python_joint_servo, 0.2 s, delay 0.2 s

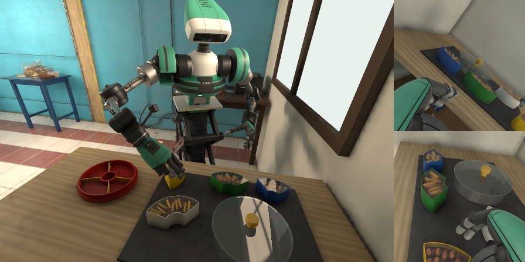R joints 55 57 -43 82 99 -67 -17, 558 -266 78, -23 32 -92, 83 56 -1, 78, tips 15 0 124, 23 93 125, 6 93 125, -10 40 66, -22 39 59. L joints -18 41 -16 132 27 -11 79, 401 66 71, 26 -93 -26, -96 -26 -1, 96, tips 15 12 123, 21 -106 124, 4 -106 125, -13 -107 122, -28 -104 102. Torso joints 212. Base. Camera 1055 -333 467, -85 27 -44, 29 96 3
right.servo_j([0.965, 0.988, -0.745, 1.429, 1.724, -1.165, -0.298])
right.gripper.move(0.078)
right.move_thumb(0.015, 0.000, 0.124)
right.move_index(0.023, 0.093, 0.125)
right.move_middle(0.006, 0.093, 0.125)
right.move_ring(-0.010, 0.040, 0.066)
right.move_little(-0.022, 0.039, 0.059)
left.servo_j([-0.320, 0.724, -0.276, 2.303, 0.473, -0.196, 1.385])
left.gripper.move(0.096)
left.move_thumb(0.015, 0.012, 0.123)
left.move_index(0.021, -0.106, 0.124)
left.move_middle(0.004, -0.106, 0.125)
left.move_ring(-0.013, -0.107, 0.122)
left.move_little(-0.028, -0.104, 0.102)
torso.move(0.212)
base.move(0.000, 0.000, 0.000)

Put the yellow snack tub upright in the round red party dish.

right.servo_j([0.908, 0.970, -0.752, 1.422, 1.711, -1.107, -0.326])
right.gripper.move(0.067)
right.move_thumb(0.015, 0.005, 0.124)
right.move_index(0.023, 0.086, 0.125)
right.move_middle(0.006, 0.087, 0.125)
